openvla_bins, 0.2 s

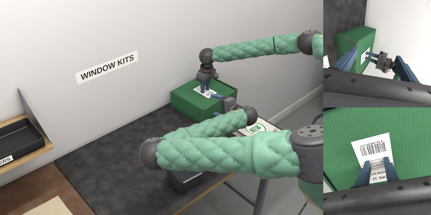R 242 -101 2001, 1 80 59, -73 41 -54, 30. L 255 -12 1716, -56 -23 80, -18 -90 -39, 85. Base. Camera 1223, -2 -81 -59

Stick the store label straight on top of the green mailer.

130 127 125 127 126 127 71 128 128 128 128 128 128 198 128 128 128
